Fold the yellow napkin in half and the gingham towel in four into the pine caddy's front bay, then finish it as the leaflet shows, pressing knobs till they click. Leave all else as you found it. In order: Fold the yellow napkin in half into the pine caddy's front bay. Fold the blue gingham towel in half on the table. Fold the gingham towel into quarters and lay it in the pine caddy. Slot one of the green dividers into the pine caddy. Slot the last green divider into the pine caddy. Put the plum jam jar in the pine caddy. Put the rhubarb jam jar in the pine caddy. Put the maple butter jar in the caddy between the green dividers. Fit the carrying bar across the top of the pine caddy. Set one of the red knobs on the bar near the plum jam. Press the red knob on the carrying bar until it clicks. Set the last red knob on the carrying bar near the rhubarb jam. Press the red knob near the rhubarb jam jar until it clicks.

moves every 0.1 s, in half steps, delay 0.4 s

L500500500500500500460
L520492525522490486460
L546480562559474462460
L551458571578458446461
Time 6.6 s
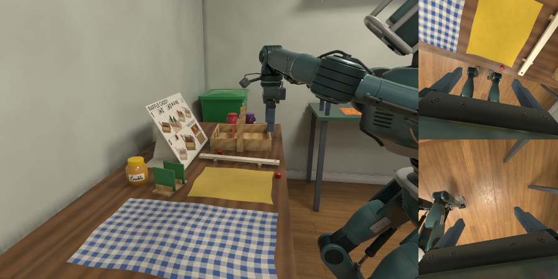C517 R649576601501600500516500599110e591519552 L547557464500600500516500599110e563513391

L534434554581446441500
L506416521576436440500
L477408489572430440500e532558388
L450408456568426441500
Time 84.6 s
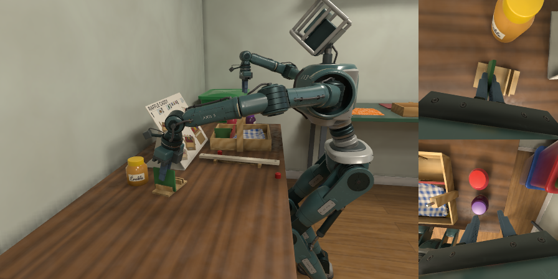C517 R553558677500600500488500599040e624527685 L456601463472595514544500590005e545533450

L501462502
L503426508
L513414531500498500500
L524424560e517454489
L531438580500496500500e518454491
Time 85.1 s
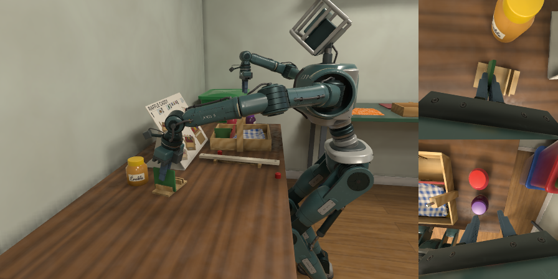C517 R553558677500600500488500599040e624527685 L456596463471595514544500590005e545532450

L536450589501494502500
L538462595501494502500
L539468596503496501500
L538474599502496499500e497474514
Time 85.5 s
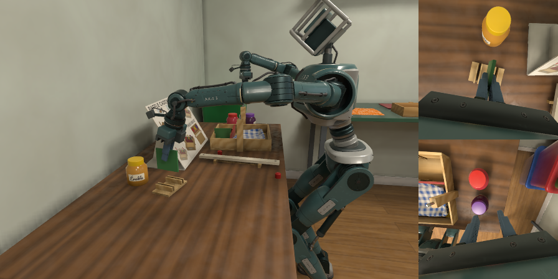C517 R553558677500600500488500599040e624528685 L461581476470595513542501591005e549523447

L540478598500494500500e491470522
L541484600501494502500e490472525
L541486600501494502500e486476531
L538490599503494501500e482476538
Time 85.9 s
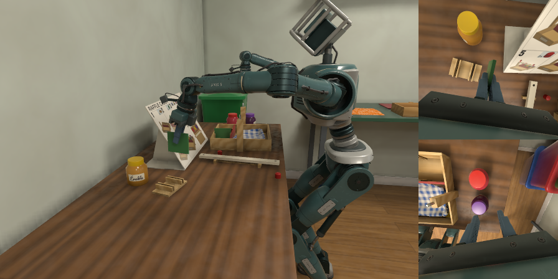C517 R553558677500600500488500599040e624527685 L468575494469594512539501592005e550517448

L538492599e480476544
L541494600501496502500e478476551
L541494602501494502500e478474557
L539496603503494501500e476478564
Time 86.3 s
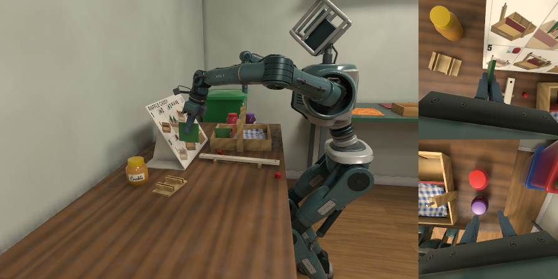C517 R553558677500600500488500599040e624528685 L477572515467594511534501594005e547512455

L539496601503494501500e478478570
L540498598e482480573
L541496600501496502500
L541496600501494502500
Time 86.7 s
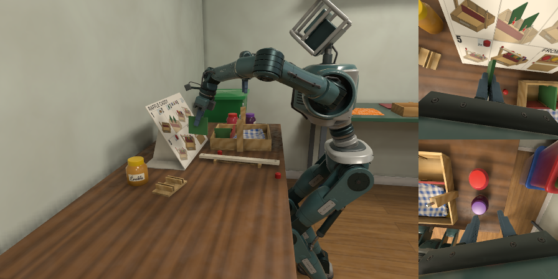C517 R553558677500600500488500599040e624527685 L485570536465593510531501595005e542506467

L541498600501494502500
L538500599503494501500e494488589
L539504601503496501500e499490592
L539508601501496502500
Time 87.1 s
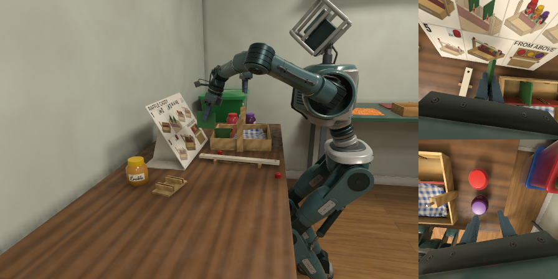C517 R553558677500600500488500599040e624528685 L494570557464593509527501596005e539503483

L540512598501494502500
L540516598501494502500
L540522598501494504500e516514596
L537528597503496503500e520520597
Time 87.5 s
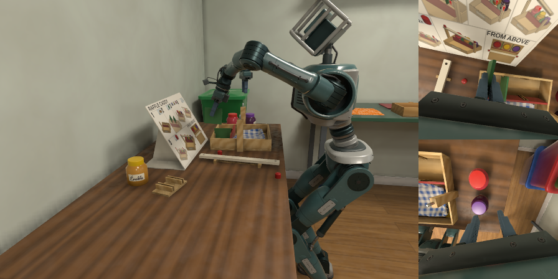C517 R553558677500600500488500599040e624528685 L502571578463592508523501597005e538501502

L536532593503496503500e524526591
L534536588501496502500e528536588
L530534576501496502500e528536577
L518522544
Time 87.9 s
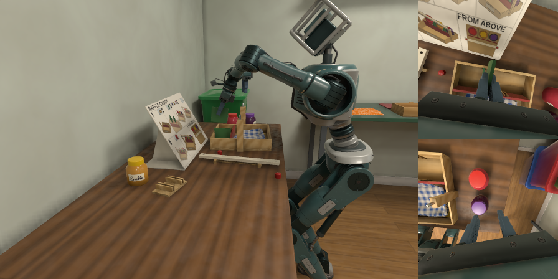C517 R553558677500600500488500599040e624527685 L511575599461592507519501598005e541505523

L505508515
hold
hold
L500512500501500502500
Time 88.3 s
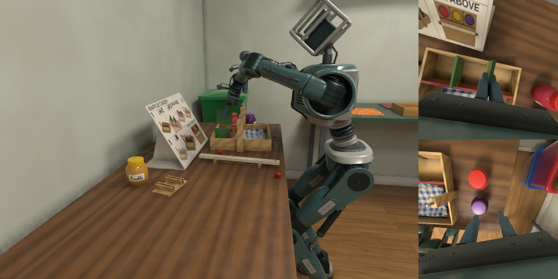C517 R553558678500600500488500599040e624528685 L517582614459591506516500599005e546511538

L498524501
L500528500499500503500
L500520500
L504512499e492516496
